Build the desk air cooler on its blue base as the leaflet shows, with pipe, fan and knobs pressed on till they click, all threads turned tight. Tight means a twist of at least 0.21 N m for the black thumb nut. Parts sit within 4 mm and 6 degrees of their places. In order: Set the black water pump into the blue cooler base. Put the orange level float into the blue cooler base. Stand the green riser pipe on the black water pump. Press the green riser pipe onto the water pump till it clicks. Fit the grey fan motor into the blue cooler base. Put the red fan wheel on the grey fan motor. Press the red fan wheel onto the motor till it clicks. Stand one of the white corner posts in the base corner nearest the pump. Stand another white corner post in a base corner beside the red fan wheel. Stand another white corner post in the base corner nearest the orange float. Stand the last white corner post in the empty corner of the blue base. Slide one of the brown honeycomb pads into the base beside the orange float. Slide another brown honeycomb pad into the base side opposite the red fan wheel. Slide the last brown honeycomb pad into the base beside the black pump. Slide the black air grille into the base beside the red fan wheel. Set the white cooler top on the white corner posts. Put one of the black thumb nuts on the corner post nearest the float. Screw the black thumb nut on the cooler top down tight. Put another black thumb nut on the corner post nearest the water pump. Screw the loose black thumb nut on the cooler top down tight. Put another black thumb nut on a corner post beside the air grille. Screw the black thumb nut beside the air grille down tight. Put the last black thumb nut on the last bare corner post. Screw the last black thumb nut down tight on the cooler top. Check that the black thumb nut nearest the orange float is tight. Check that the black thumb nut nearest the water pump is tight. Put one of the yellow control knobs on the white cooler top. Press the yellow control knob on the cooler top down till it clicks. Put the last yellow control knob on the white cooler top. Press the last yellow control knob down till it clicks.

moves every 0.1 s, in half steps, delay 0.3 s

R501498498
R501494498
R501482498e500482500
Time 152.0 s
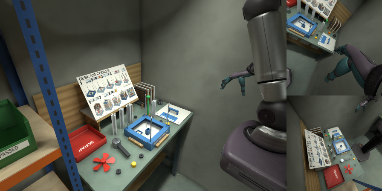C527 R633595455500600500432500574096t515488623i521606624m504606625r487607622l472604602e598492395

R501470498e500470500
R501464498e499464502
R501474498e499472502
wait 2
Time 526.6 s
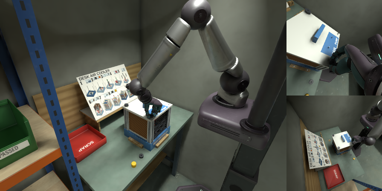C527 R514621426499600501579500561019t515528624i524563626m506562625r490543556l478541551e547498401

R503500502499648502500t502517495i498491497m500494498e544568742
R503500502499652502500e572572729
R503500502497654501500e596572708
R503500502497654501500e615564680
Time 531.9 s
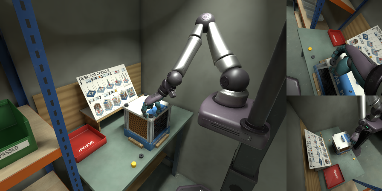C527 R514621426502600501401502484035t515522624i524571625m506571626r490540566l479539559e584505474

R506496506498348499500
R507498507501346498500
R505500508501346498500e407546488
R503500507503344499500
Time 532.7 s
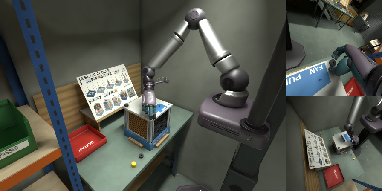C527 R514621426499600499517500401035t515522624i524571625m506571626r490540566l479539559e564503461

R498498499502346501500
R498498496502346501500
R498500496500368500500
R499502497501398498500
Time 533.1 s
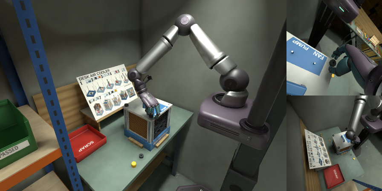C527 R514621427500600499583500444035t515522624i524571625m506571626r490540566l479539559e551509456

R499502497501436498500
Re491506492
hold
hold
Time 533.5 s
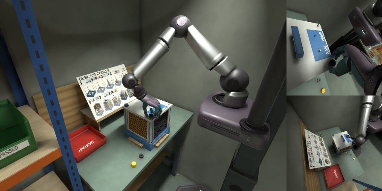C527 R514621427500600499599500513035t515522624i524571625m506571626r490540566l479539559e545510449

R503500499499498502500
hold
hold
R503500499502500501500t500502500i500499500m500497499
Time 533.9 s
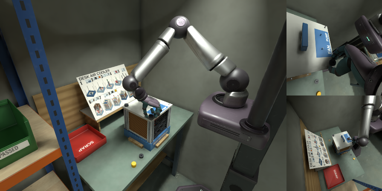C527 R514621426501600500596499528035t515522624i524571625m506571626r490540566l479539559e544511448

Rt500505500i500496500m500494499
Rm500495500
R504500500500504500500t500504500i500496500m500496500
R503500502500524500500t500504500i500496500m500496500
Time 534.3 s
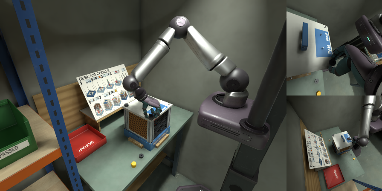C527 R514621426500600500596500528032t515523624i524571625m506570625r490540566l479539559e544511448

R503500502500550500500m500495500
R503498502499588502500t500499500i500496500m499500500
R503498502499620502500t501502499i500501500m500499499
R503498502499642502500t502509498i500498499m500497498r500500499l500500499
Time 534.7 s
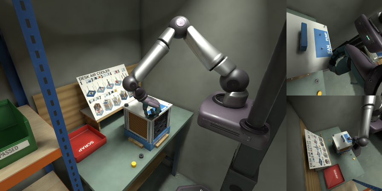C527 R514622426500600500597500523023t515527624i524566625m506565625r490540566l479539559e544511448

R503498502500654500500t502515497i499495499m500494498r500500497l500500498
R503498502498658499500t503518495i499493498m500492497l501500497
R504498500498660499500r500500497
R504498500497660501500t503518495i499493498m500492497r500500497l501501497
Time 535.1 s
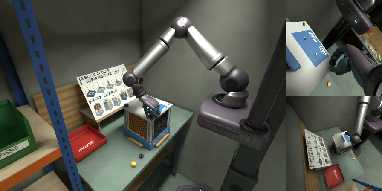C527 R513622426499600500594501465021t514527624i524564625m506563625r490540565l479539559e548512453

R504496500497660501500r500500497e594450527
R504496500499662502500r500500497l500500498
R504498500499662502500t504518495i499494498r500500497l500500498
R504498500499662502500
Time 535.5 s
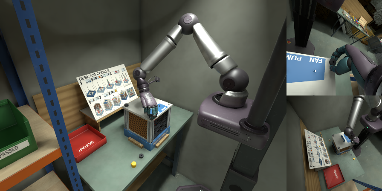C527 R513622426500600501539501408019t513528624i523563625m507562625r490540561l479540555e558508461

R504498500497660501500
R504498500497658501500r500501499l500501499
R506498501498656499500
R507498500501654498500e550552575
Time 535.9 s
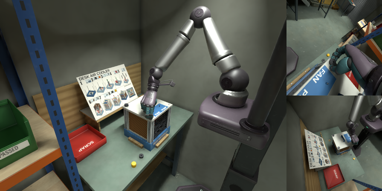C527 R513622426499600500458500409019t514528624i523563625m507562625r490540558l479540553e572500463

R507498500501654498500m499494498r499501499l500501499
R507496500500654500500
R505496499501656503500
R505496499501658503500m500493497r500501499e368548478
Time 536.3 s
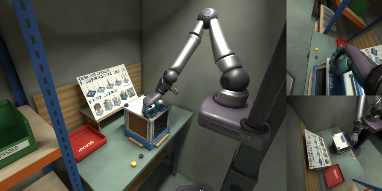C527 R513622426500600500405500468019t514528624i523563625m507562625r491541558l479541552e584502470

R504496498502660501500
R504496498502660501500e353544441
R504496498504660500500
R504496498504658500500
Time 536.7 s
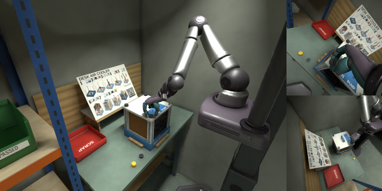C527 R513622427500600499411501547019t514529624i523563625m506562625r490542556l478542551e574510475

R504496498503658499500e409552454
R503496499503660499500
R503496499501660498500
R503496499501660498500
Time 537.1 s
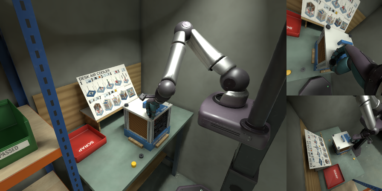C527 R514622426499600499474501597019t514528624i523563625m506562625r490542556l478542551e554517466

R503496499501660498500e481544512
R503496499501660498500
R503496502500660500500
R503496502498660499500e530532551
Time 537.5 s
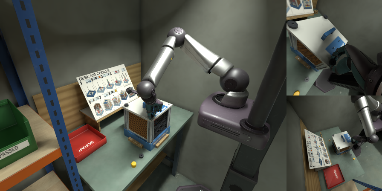C527 R514622426499600500554501584019t514529624i523563625m506562625r490542556l478542551e545524463

R503496502498660499500e548530564
R503496502498660499500
R503496502498660499500
R503496502498660499500e597502575
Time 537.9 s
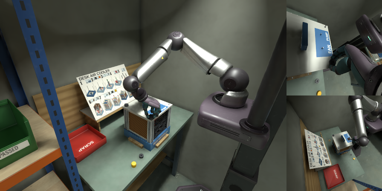C527 R514622426499600500598501518019t514529624i523563625m506562625r490542556l478542551e546529467

R503496502498662499500e618518586
R503496502498662499500e636534592
R505496503497662501500e649538586
R504496500499660502500e649508563
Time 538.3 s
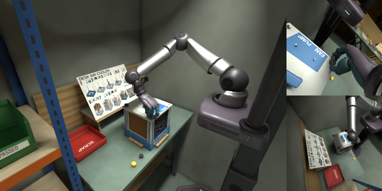C527 R513622426499600501580501440019t514529624i523563625m506562625r490542556l478542551e556531477

R504496500499660502500e638472535
R504496500499658502500e616432503
R504496500496656502500
R504496500496624502500
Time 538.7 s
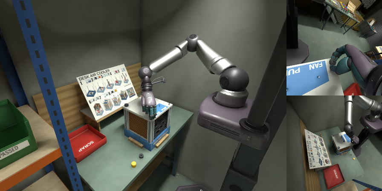C527 R513622426500600501510501400019t513529624i524564625m506563625r490542556l478542551e576535490

hold
R504496498498538503500
hold
R504496498
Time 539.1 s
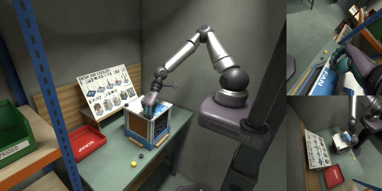C527 R514622427501600501439501421019t514530624i524564625m506563625r490542556l478542551e590522487

hold
hold
R503494499500498500500t503515496r500501500
R503492499500490500500t501507499i500497500m500496499
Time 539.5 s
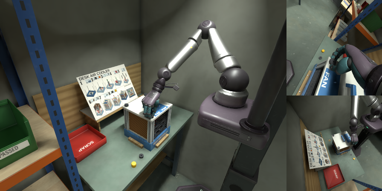C527 R514622427500600500431500427019t514530624i524564625m506563625r490542556l478542551e590516484

R503490499500470500500t500499500i500501500m500501500r500499500
R503492499500446500500t500498500i500502500m500503500r500499500
R503494499500410500500t500496499i500504499m500504499
R502498501500380500500t500494500i500507500m500507500r500499502l500499502
R500498500500360500500t501495500i500505500m500507500r500499506l500499503
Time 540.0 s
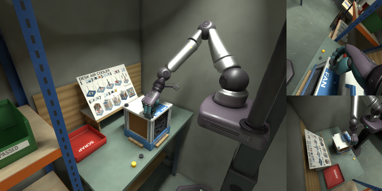C527 R514621427500600500434500425021t514528625i524565625m506564626r490542556l478542551e591517485

R501498498500350500500m500504500l501497504
R501498498501346498500l501499505
R504500498501344498500m500499500r500500502
R503498499501342498500r500500502l500500503
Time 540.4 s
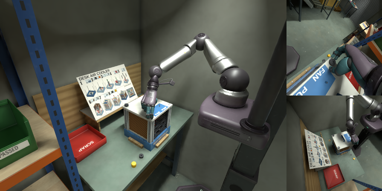C527 R514621427499600501481501402034t514523624i524571625m506571625r490540559l478541553e587536493

R503498499501342498500r500500502
R501498498502342497500r500500502l500500502
R501498498502344497500r500500502e391482422
R501498498504344498500e406446412
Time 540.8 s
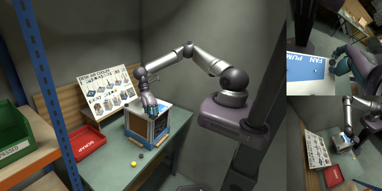C527 R514621427499600500557501418035t515522624i524572625m506572625r490540563l479539558e569545490

R501498498503344499500e423406399
R503496499503344499500e443396402
R503496499503344499500e462396409
R503496502503344499500
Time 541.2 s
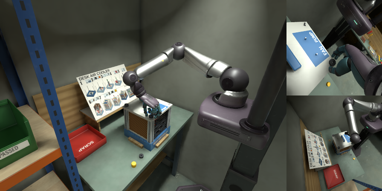C527 R514621426499600499599501486035t515522624i524572625m506572625r490540566l479539560e552544479

R503496502503344499500
R503498502503344499500
R503498499501344498500
R503498499501344498500
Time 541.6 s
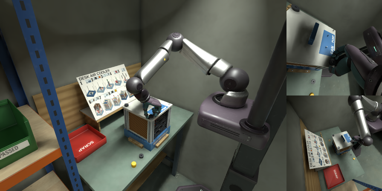C527 R513621426499600500578501562035t515522624i524572625m506572625r490540566l479539560e545529466

R504496498503344499500e564456530
R504496498503344499500
R504498498502344501500
R505498499502344501500e629462562
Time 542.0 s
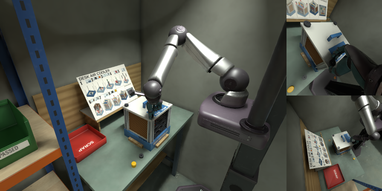C527 R513621427500600499509501600035t515522624i524572625m506572625r490540566l479539560e548521464

R505498499502344501500
R507498500502344501500e653468556
R505498499500344500500
R506496501499348502500
